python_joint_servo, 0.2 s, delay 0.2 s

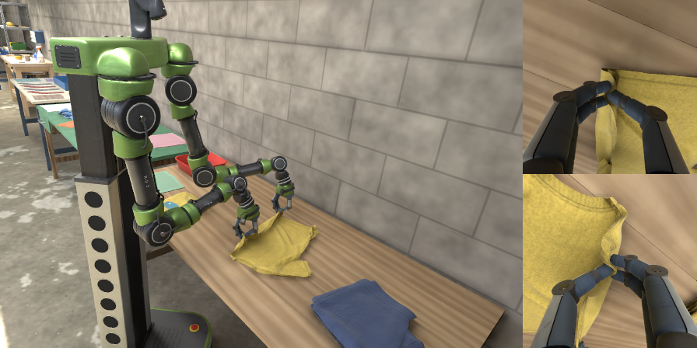R joints -49 1 105 -25 -83 -127, 378 80 72, -11 5 -99, -99 7 11, 0, tips 0 -5 141, 12 8 144, -12 7 144. L joints 20 8 93 24 -81 131, 520 354 54, -13 7 -99, 86 -48 -15, 0, tips 0 5 141, 12 -6 144, -12 -7 144. Torso joints 678. Base. Camera 486 -1084 850, -4 92 -39, 99 8 7
right.servo_j([-0.864, 0.020, 1.826, -0.442, -1.451, -2.223])
right.gripper.move(0.000)
right.move_thumb(0.000, -0.005, 0.141)
right.move_index(0.012, 0.008, 0.144)
right.move_middle(-0.012, 0.007, 0.144)
left.servo_j([0.353, 0.143, 1.631, 0.411, -1.412, 2.290])
left.gripper.move(0.000)
left.move_thumb(0.000, 0.005, 0.141)
left.move_index(0.012, -0.006, 0.144)
left.move_middle(-0.012, -0.007, 0.144)
torso.move(0.678)
base.move(0.000, 0.000, 0.000)

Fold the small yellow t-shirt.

right.servo_j([-0.759, 0.038, 1.744, -0.365, -1.364, -2.286])
right.move_thumb(0.000, 0.012, 0.131)
right.move_index(0.012, -0.008, 0.136)
right.move_middle(-0.012, -0.007, 0.137)
left.servo_j([0.283, 0.214, 1.501, 0.331, -1.386, 2.344])
left.move_thumb(0.000, -0.013, 0.131)
left.move_index(0.012, 0.010, 0.136)
left.move_middle(-0.012, 0.009, 0.136)
